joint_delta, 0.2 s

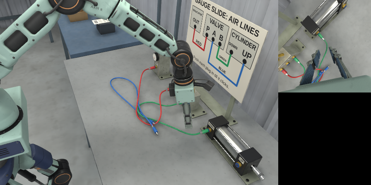R joints 2 48 -17 80 14 42 7, 653 -156 118, 18 -9 -98, -47 -88 0, 40. Torso joints 380. Base. Camera 255 -661 760, 29 71 -64, 93 -37 0

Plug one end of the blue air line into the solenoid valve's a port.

R445488448538526500584500 B500500500
